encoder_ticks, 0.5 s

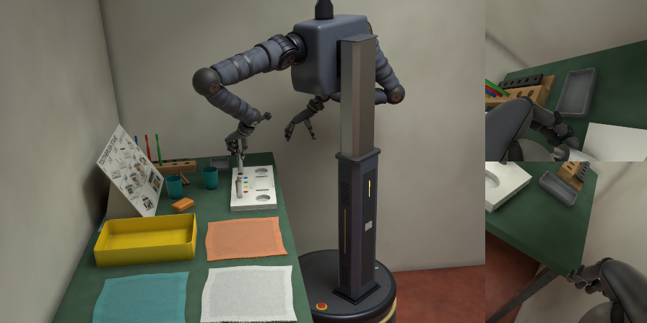R joints -21 29 -40 132 4 -60 4, 249 -60 79, 0 0 -100, 71 70 0, 96, tips 15 -12 123, 21 106 124, 4 106 125, -13 107 122, -28 104 102. L joints 34 86 -108 139 -27 -57 108, 253 303 106, 3 0 -100, -100 -1 -3, 14, tips 16 -31 125, 24 -60 125, 6 -62 125, -10 -43 56, -22 -41 51. Torso joints 834. Base. Camera -1300 1572 906, 71 -59 -38, -66 -75 -7
1809,2381,1591,3553,2095,1361,2099,96,15,-12,123,21,106,124,4,106,125,-13,107,122,-28,104,102,2439,3022,819,3626,1739,1403,3275,14,16,-31,125,24,-60,125,6,-62,125,-10,-43,56,-22,-41,51,834,0,0,2048

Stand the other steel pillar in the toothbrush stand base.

1809,2381,1591,3553,2095,1361,2099,96,15,-12,123,21,106,124,4,106,125,-13,107,122,-28,104,102,2435,3020,817,3619,1731,1405,3282,0,16,-41,122,23,-57,124,6,-56,123,-10,-43,56,-22,-41,52,834,0,0,2048
